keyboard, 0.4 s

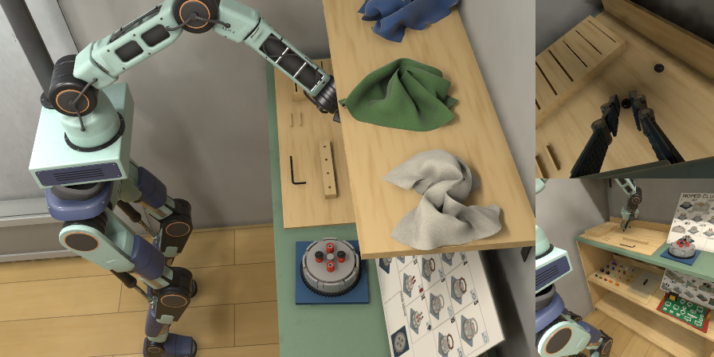R 135 1197 1188, 30 77 56, 88 1 -47, 21. Base. Camera 2109, -7 77 63, 100 9 0

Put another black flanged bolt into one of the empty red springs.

> d2 f4 w3
